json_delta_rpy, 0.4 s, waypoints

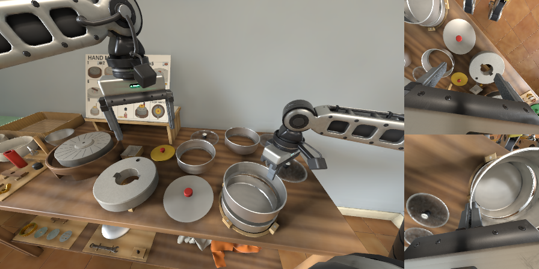R 294 -357 103, 0 0 -100, -12 99 0, 2. L 434 -28 279, 0 0 -100, 0 100 0, 110. Base. Camera 121 -36 453, 76 -34 -56, -40 -91 0

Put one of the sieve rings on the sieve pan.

{"right": {"position": {"x": 0.0, "y": -0.5, "z": -6.6}, "rotation": {"roll": 0.2, "pitch": 0.0, "yaw": -0.1}, "grip": 0.00}, "left": {"position": {"x": 11.5, "y": -7.4, "z": -16.0}, "rotation": {"roll": -0.2, "pitch": -2.4, "yaw": -0.7}, "grip": 0.64}}
